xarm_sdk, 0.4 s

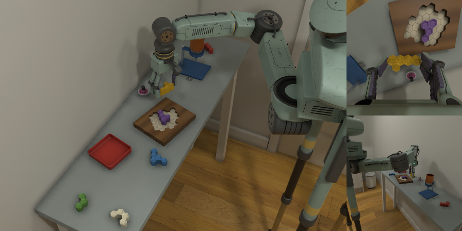R 652 -199 91, 0 0 -100, 64 76 0, 78. Base. Camera 410 905 1091, 13 -69 -71, -98 -19 0
arm.set_servo_cartesian([651.9, -198.8, 91.0, -179.8, 0.1, 139.9])
arm.set_gripper_position(555)
base.move(0.0, 0.0, 0.0)

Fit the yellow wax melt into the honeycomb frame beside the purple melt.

arm.set_servo_cartesian([655.2, -148.3, 90.5, -179.9, -0.2, 171.2])
arm.set_gripper_position(499)
base.move(-0.1, 0.0, 0.0)
